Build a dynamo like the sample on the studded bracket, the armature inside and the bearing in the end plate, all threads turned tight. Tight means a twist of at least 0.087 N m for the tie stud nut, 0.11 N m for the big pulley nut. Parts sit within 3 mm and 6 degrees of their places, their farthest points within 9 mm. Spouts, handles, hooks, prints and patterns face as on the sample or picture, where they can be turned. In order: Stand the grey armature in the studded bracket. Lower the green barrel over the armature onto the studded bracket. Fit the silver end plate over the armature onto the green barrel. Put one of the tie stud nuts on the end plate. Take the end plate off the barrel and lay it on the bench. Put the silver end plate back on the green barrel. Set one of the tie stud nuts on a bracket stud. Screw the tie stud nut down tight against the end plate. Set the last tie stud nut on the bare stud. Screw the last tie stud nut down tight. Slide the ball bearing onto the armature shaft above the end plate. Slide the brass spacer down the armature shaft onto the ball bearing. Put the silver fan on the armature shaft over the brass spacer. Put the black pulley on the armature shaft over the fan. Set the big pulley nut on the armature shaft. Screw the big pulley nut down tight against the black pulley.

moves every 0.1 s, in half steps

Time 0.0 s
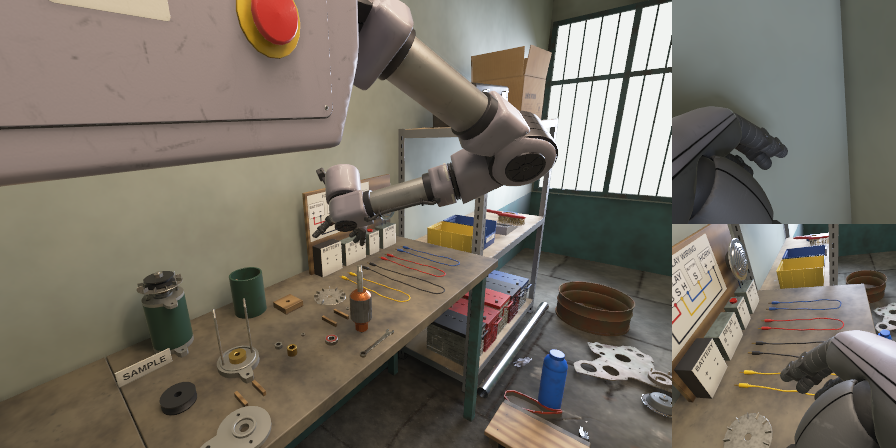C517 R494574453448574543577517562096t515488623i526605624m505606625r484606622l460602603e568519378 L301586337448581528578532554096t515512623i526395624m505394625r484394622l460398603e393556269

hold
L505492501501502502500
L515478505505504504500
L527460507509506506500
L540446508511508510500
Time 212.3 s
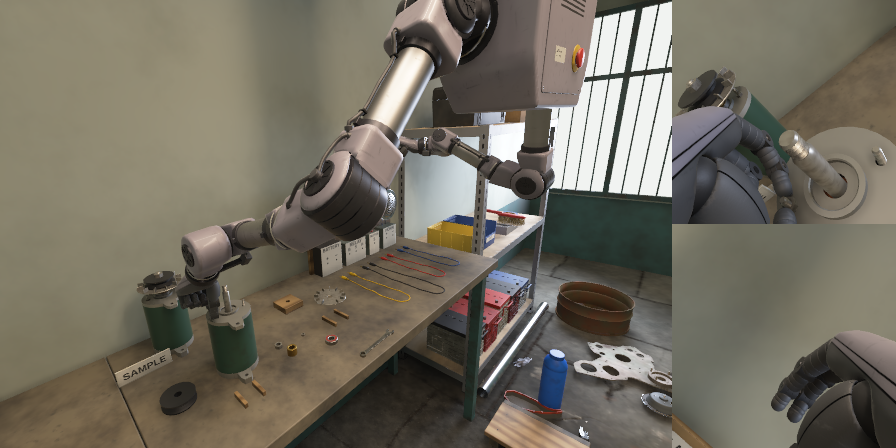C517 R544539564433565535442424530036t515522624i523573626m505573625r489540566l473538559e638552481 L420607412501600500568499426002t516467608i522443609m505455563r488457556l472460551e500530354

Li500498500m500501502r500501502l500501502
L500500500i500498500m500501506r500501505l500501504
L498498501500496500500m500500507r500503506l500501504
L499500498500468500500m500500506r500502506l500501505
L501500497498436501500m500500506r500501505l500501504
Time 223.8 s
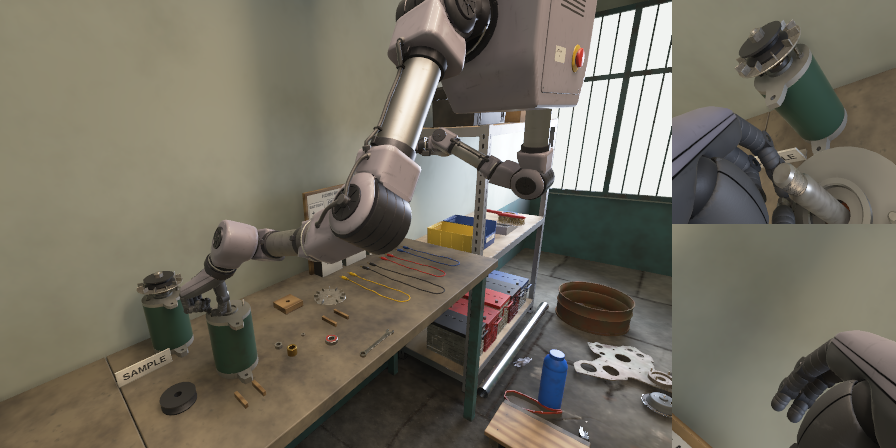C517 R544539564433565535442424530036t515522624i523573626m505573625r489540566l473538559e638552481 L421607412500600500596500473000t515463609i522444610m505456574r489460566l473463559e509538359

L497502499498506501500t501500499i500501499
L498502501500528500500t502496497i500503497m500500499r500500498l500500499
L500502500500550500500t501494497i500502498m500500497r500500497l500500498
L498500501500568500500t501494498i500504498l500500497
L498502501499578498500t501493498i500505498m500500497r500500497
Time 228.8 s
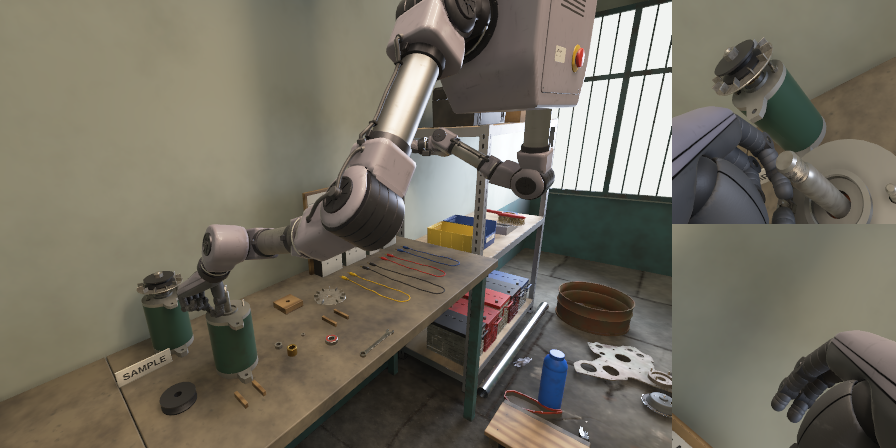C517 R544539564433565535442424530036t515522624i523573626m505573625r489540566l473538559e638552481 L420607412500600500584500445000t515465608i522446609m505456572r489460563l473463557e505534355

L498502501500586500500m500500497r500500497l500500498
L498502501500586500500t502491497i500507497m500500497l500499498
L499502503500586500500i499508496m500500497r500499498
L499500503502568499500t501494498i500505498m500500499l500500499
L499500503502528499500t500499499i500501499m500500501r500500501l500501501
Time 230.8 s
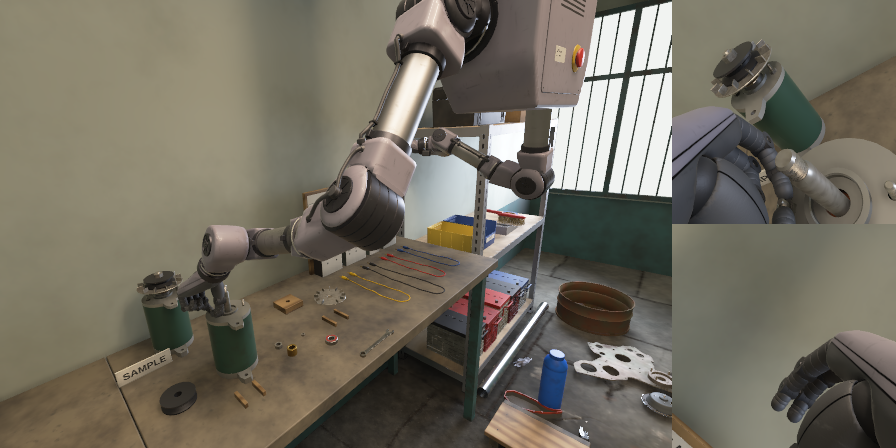C517 R544539564433565535442424530036t515522624i523573626m505573625r489540566l473538559e638552481 L420607412500600500583500444000t515465608i522445609m505456571r489460563l473462557e504534355

L498502501499584498500i500506497m500500497l500500498
L499502503500584500500t501492497m500500497r500499498l500500498
L499502503502586499500t501491496i499507496m500500497r500499498l500499498
L499500503502566499500t501495498i500504498m500500499r500500499l500500499
L499500503502522499500t500499500i500501500m500500502r500501501l500500501
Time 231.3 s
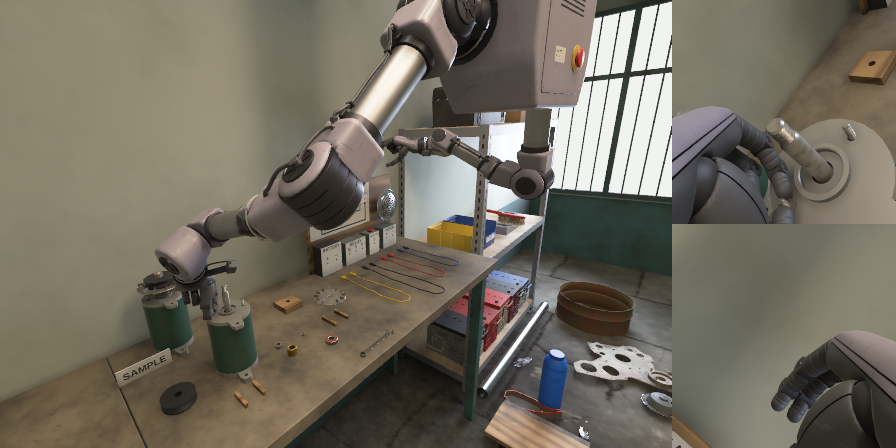C517 R544539564433565535442424530036t515522624i523573626m505573625r489540566l473538559e638552481 L420607413500600500527500404000t515464608i522445609m505456567r488459560l473462554e491526357

L500500500500478500500t500501500i500499500m500500502
L501502497499442498500
L501502497500424500500t500502500i500498500
L502500499501432502500t500502500i500498500
L501500502501462502500i500496500m500500501r500500501l500500501
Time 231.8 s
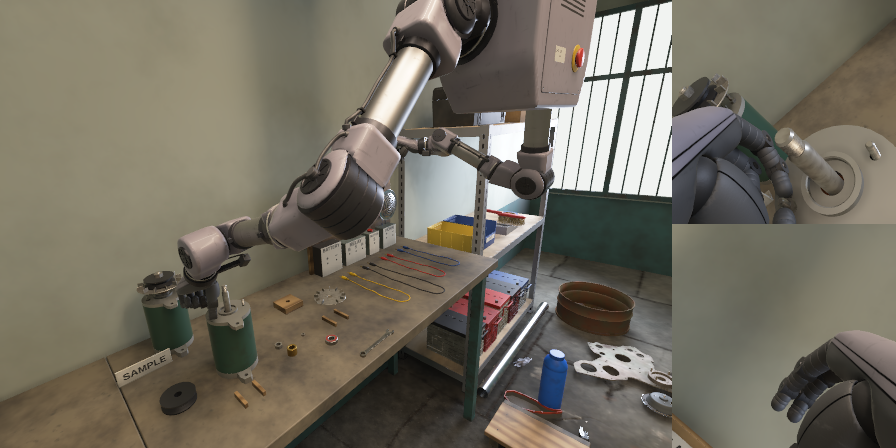C517 R544539564433565535442424530036t515522624i523573626m505573625r489540566l473538559e638552481 L420607412501600500565499424001t515466608i522443609m505456569r489460561l473462556e499530354

Lm500500503r500500503l500500502
Lm500500504r500500504l500501503
hold
L502500499500486500500m500500502
L501500497500454500500r500500501l500500501
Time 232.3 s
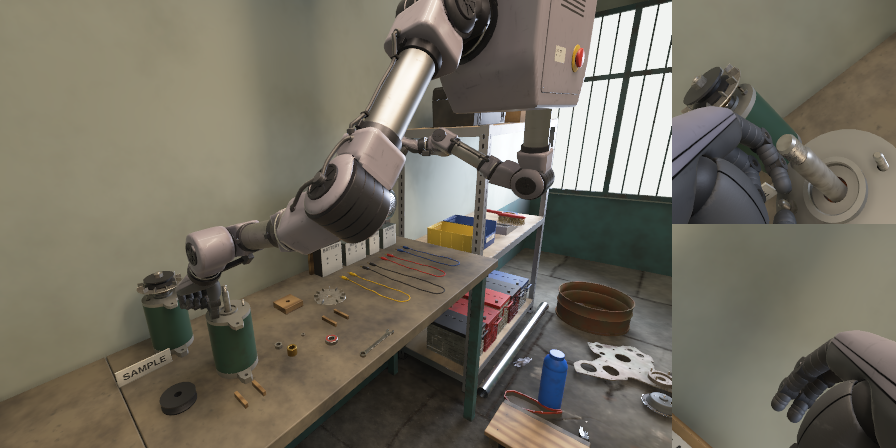C517 R544539564433565535442424530036t515522624i523573626m505573625r489540566l473538559e638552481 L420607412500600500571500430004t515467608i522440609m505456573r489460565l473463559e501531354

L502500496500426500500
L502500499501426502500t501496500i500503500m500500501
L500500500499442503500t501495500i500504500
L499500498498468501500t500496500i499504500
L500500500500490500500t500501500i500505500
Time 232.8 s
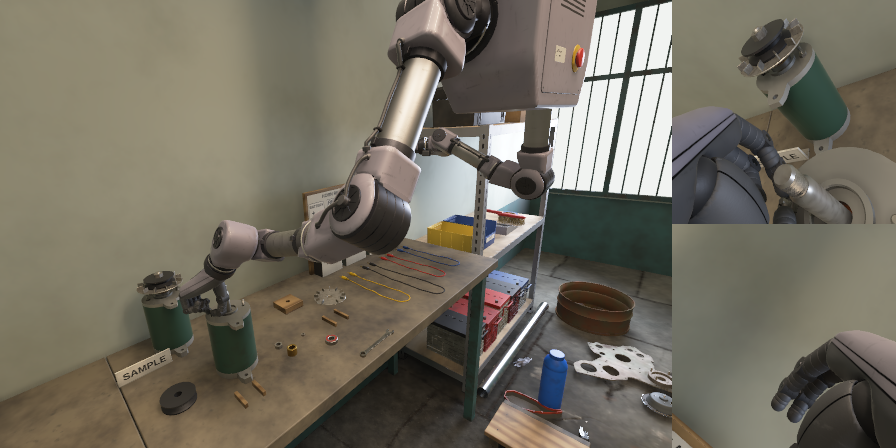C517 R544539564433565535442424530036t515522624i523573626m505573625r489540566l473538559e638552481 L420607412500600500596500474000t515464608i522444609m505456574r489460566l473463559e509538359

L498500501500514500500i500505500
L498502501498536501500i499505500
L500502500498556501500t501497499i500501499m500500499
L502502499500572500500t501491496i500504496m500500497r500500498l500500498
L502502499499580498500t501492497i500503497r500500497
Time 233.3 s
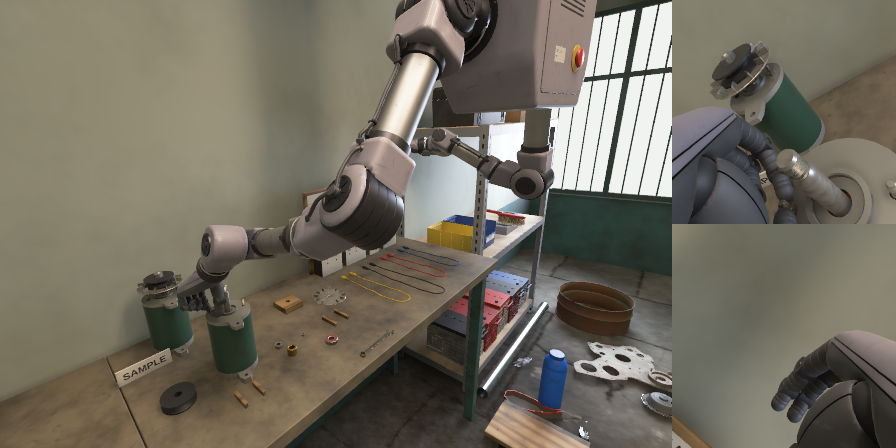C517 R544539564433565535442424530036t515522624i523573626m505573625r489540566l473538559e638552481 L420607412499600500582500442000t515465608i522446609m505456573r489460565l473463559e504533355

L500502500499584498500i500506497m500500497l500500497
L498502501499586498500t501493497m500500497r500500497
L498502501501586497500t501492497i499508496m500500497r500500497l500500498
L501500502502562499500t501496498i500504498m500500499r500500499
L501500502503518501500t499500500i500501500m500500502r500500502l500500501
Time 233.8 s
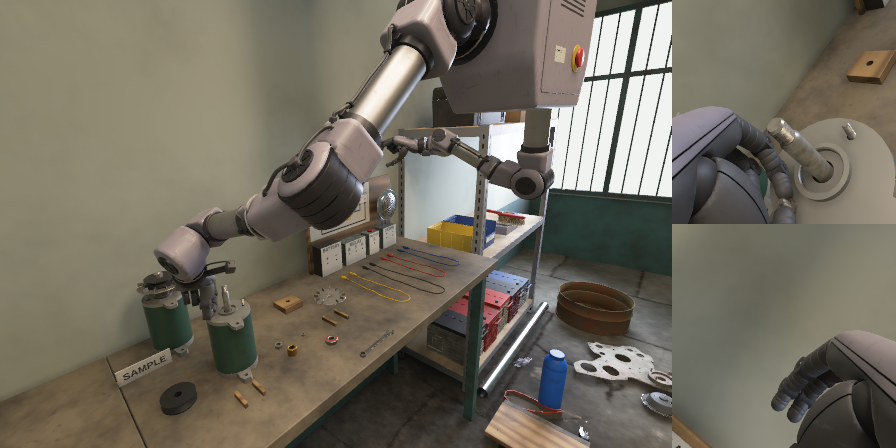C517 R544539564433565535442424530036t515522624i523573626m505573625r489540566l473538559e638552481 L420607413500600499527500404000t515465608i522445609m505456569r489460561l473463556e491526358

L501500497500474500500t500501500i500499500
L500502496499440498500t500501500
L500502496500424500500t500502500i500498500
L502500499501416502500t500502500
L503500498501414502500i500498500
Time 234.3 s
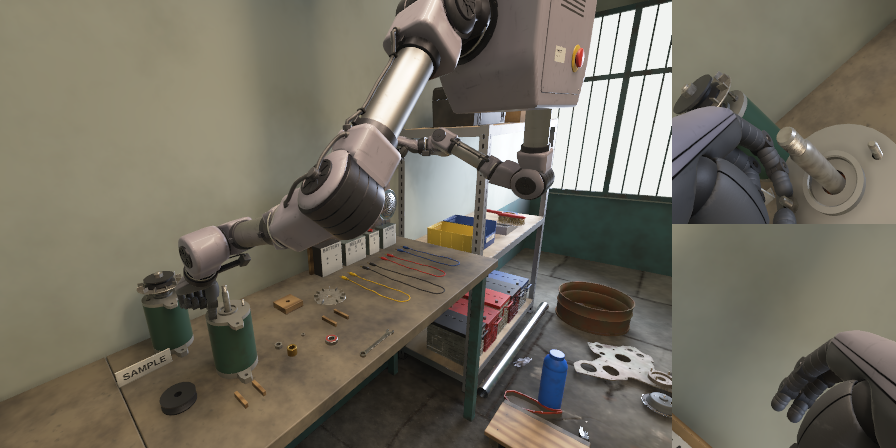C517 R544539564433565535442424530036t515522624i523573626m505573625r489540566l473538559e638552481 L420607412500600499568499427002t515467608i522443610m505456571r489460563l473463557e500530354

L502500499501412502500t500499500i500499500m500500503r500500503l500500502
L500500500501426502500t500495500i499504500l500500503
L500500500499444503500t500494500
L500500500499472503500i499505500
L500500500498492501500t501498499i500502499
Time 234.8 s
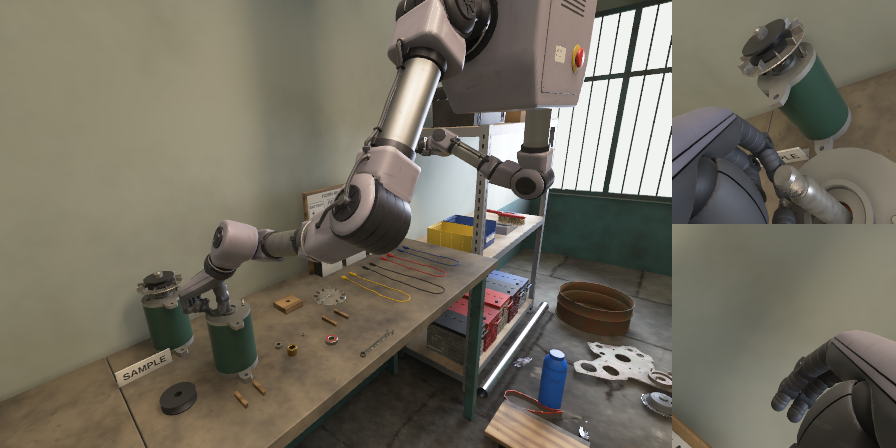C517 R544539564433565535442424530036t515522624i523573626m505573625r489540566l473538559e638552481 L420607412500600500596500474000t515464609i522445610m505456574r489460566l473463560e509538359

L500502500500516500500t502496497i500503497m500500498r500500498l500500498
L500502500500536500500t502494497i500505497m500500497r500500497
L498502501500558500500m500500497l500500497
L499502503499574498500m500500497r500500497
L498502501499580498500t502492497i500506497m500500497l500499498
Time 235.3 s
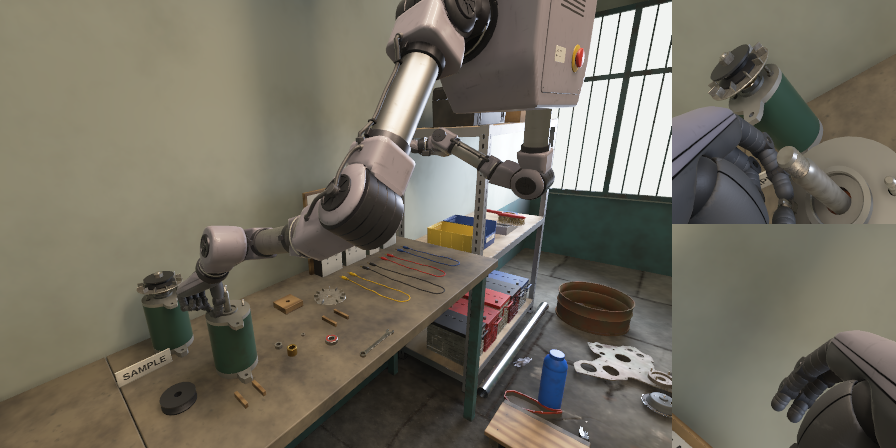C517 R544539564433565535442424530036t515522624i523573626m505573625r489540566l473538559e638552481 L420607412500600500581500441000t515465608i522445610m505456571r489460563l473463557e504533355

L500502500499584498500
L501502502500586500500t501491496i499507496m500500498r500499498l500499498
L501502502500584500500i499508496m500500498
L501500502502556499500t501496498i500504498m500500499r500500499
L501500502502514499500t501500500i500501500m500500501r500501501l500500501
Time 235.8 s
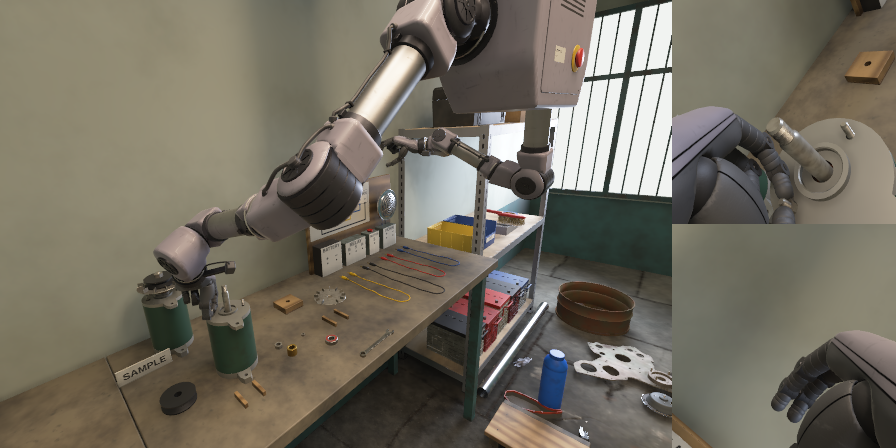C517 R544539564433565535442424530036t515522624i523573626m505573625r489540566l473538559e638552481 L420607413499600500526500403000t515464609i522445610m505456567r488459560l473461554e491526357

L501502497500470500500t500501500i500499500
L501502497499438498500t500501500
L502502496500420500500t500502500i500498500
L501500497501414502500t500503500i500498500
L502500499501414502500i500497500
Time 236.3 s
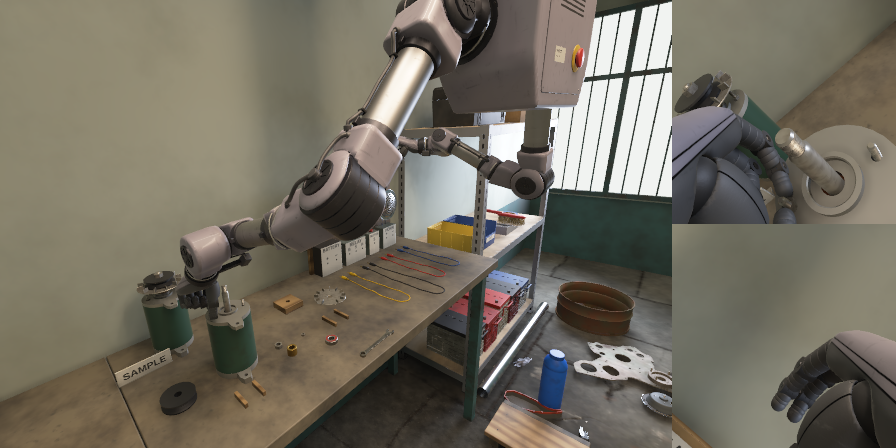C517 R544539564433565535442424530036t515522624i523573626m505573625r489540566l473538559e638552481 L420607412500600499569499428002t515466609i522443610m505456568r489460561l473461556e500530354

L502500499501412502500t500498500i500499500m500500506r500500505l500501504
L500500500499428503500t500494500
L500500500499448503500
L500500500499474503500t500495500m500500501
L497500499500494500500t501499499i500502499
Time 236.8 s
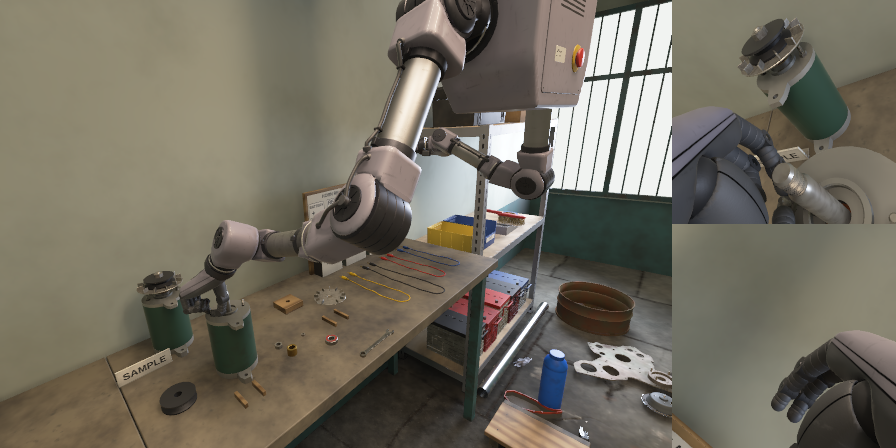C517 R544539564433565535442424530036t515522624i523573626m505573625r489540566l473538559e638552481 L420607412500600500596500473000t515463609i522442610m505456574r489460566l473462559e509538359

L498502501500518500500t502497498i500504498m500500498r500500498l500500498
L497500502500540500500m500500497r500500497
L498500501500560500500t501496498i500503499m500500497r500500497l500500498
L498500504500574500500m500500497r500500498l500499498
L498502504499582498500t501495498i500504498r500499498
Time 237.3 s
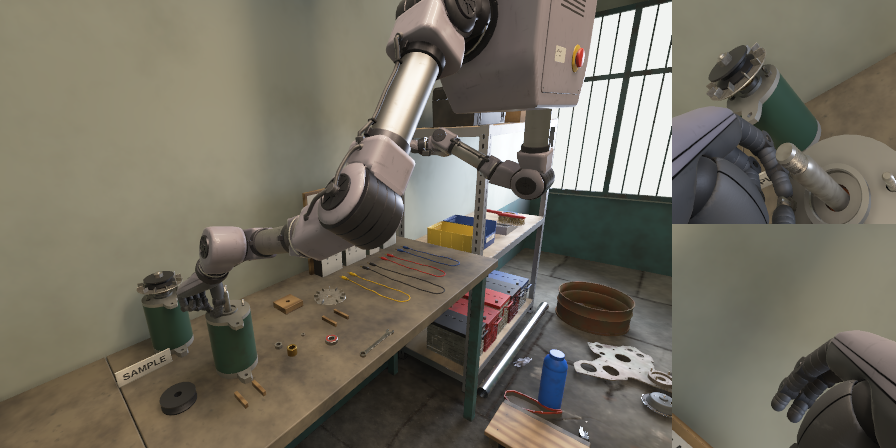C517 R544539564433565535442424530036t515522624i523573626m505573625r489540566l473538559e638552481 L420607412500600500580500440000t515464608i522444609m505456571r489460563l473462557e504533355

L499502503499584498500t501494498i500504498m500500498r500499498l500499498
L499500503500586500500m500500498r500499498
L499500503500584500500
L500500504502554499500t501498499i500502499m500500499
L499500503502510499500t500501500i500501500m500500501r500500501l500500501
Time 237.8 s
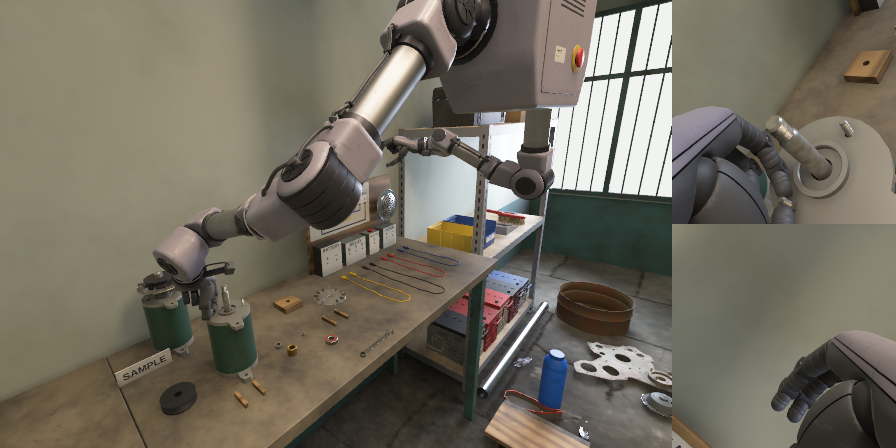C517 R543539564433565535443424530036t515522624i523573626m505573625r489540566l473538559e638552481 L420607413499600500525500403000t515464608i522444609m505456568r488458560l473461555e491526358

L502502499499466498500i500499500
L502502496499434498500t500501500i500498500
L503502498500420500500t500502500i500498500
L502500499501440502500i500498500
L499498503501470502500
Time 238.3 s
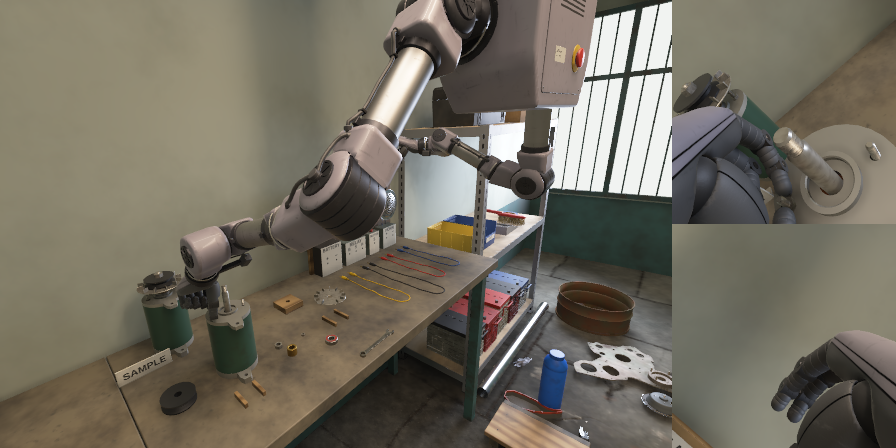C517 R544539564433565535442424530036t515522624i523573626m505573625r489540566l473538559e638552481 L420608412501600499566499425001t515466608i522442609m505456569r488458561l473461556e500530354

L498498501501492502500t500501500i500498500m500500502r500501502l500501501
Lm500500504r500501503l500501502
Lr500501503l500501503
Lm500500503r500501503
L499500498500476500500
